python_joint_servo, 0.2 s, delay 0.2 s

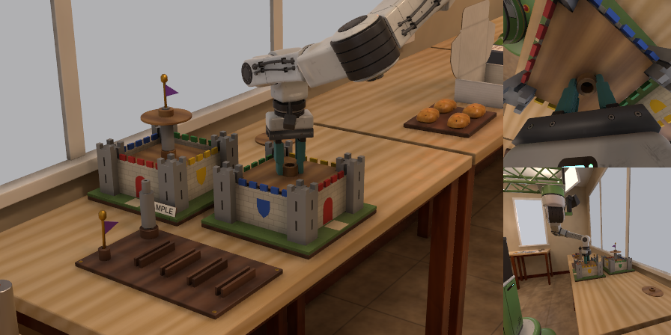R joints -99 79 116 119 -67 -74 19, 575 195 125, 0 0 -100, 71 71 0, 34. Torso joints 560. Base. Camera -371 1609 771, 56 -75 -35, -81 -59 -2
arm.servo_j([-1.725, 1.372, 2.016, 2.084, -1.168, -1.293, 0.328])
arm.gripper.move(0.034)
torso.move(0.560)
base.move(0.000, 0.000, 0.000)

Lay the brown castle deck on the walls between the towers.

arm.servo_j([-1.726, 1.357, 2.034, 2.068, -1.148, -1.281, 0.334])
arm.gripper.move(0.024)
